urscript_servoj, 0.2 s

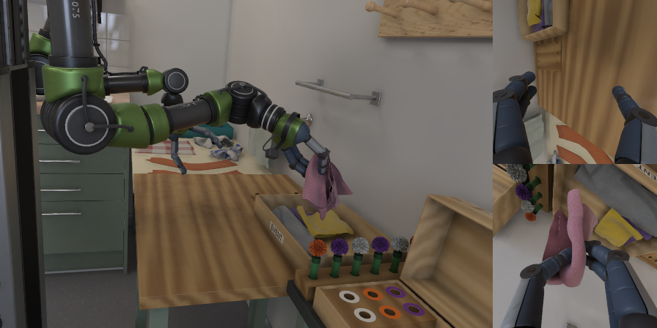R joints -25 -5 106 -68 -67 -77, 577 -144 212, 68 -8 -73, -39 80 -46, 0, tips 0 -7 143, 12 9 145, -12 9 145. L joints 9 -29 126 8 -98 -15, 359 212 134, 63 -17 -75, -76 0 -64, 116, tips 0 67 146, 12 -66 147, -12 -66 147. Torso joints 728. Camera 199 -919 455, 25 93 -28, 97 -23 10
servoj([-0.4439, -0.0840, 1.8504, -1.1840, -1.1624, -1.3496]) # right
rq_move(255) # right
set_thumb([0.000, -0.007, 0.143]) # right
set_index([0.012, 0.009, 0.145]) # right
set_middle([-0.012, 0.009, 0.145]) # right
servoj([0.1573, -0.5141, 2.2045, 0.1315, -1.7152, -0.2552]) # left
rq_move(20) # left
set_thumb([0.000, 0.067, 0.146]) # left
set_index([0.012, -0.066, 0.147]) # left
set_middle([-0.012, -0.066, 0.147]) # left
set_torso([0.728])

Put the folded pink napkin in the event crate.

servoj([-0.4251, -0.0712, 1.8214, -1.2201, -1.0641, -1.4815]) # right
set_thumb([0.000, 0.004, 0.138]) # right
set_index([0.012, 0.000, 0.142]) # right
set_middle([-0.012, -0.001, 0.142]) # right
rq_move(14) # left
set_thumb([0.000, 0.069, 0.146]) # left
set_index([0.012, -0.068, 0.147]) # left
set_middle([-0.012, -0.068, 0.147]) # left
